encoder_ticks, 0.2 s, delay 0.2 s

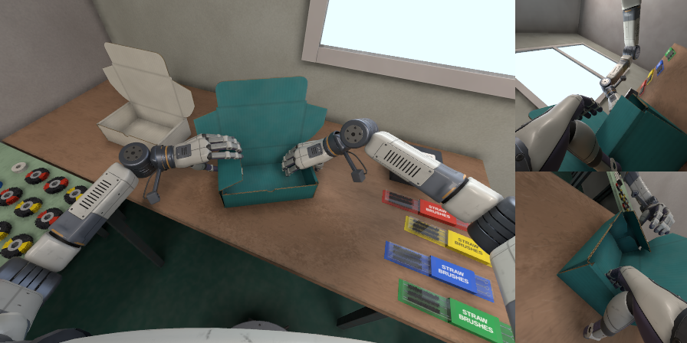R joints 56 39 -65 88 88 -58 -71, 586 -117 21, 35 3 -94, -17 98 -4, 84, tips 15 -3 125, 21 96 126, 4 96 125, -12 97 122, -28 97 106. L joints 23 41 -27 97 127 -52 -98, 532 108 113, 39 -70 -59, 12 68 -73, 95, tips 15 14 122, 21 -95 126, 4 -97 125, -12 -97 122, -27 -96 107. Torso joints 608. Base. Head 3 50. Camera 124 3 564, 64 3 -77, 5 -100 0
2690,2492,1310,3046,3045,1384,1241,84,15,-3,125,21,96,126,4,96,125,-12,97,122,-28,97,106,2307,2513,1741,3146,3490,1455,937,95,15,14,122,21,-95,126,4,-97,125,-12,-97,122,-27,-96,107,608,0,0,2048,2081,2622

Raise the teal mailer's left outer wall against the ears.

2690,2485,1297,3039,3023,1385,1249,86,15,-3,125,24,100,125,4,96,125,-12,97,122,-28,97,107,2302,2506,1747,3120,3512,1432,906,86,15,11,122,20,-89,125,4,-92,125,-12,-87,122,-27,-88,110,607,0,0,2048,2083,2621
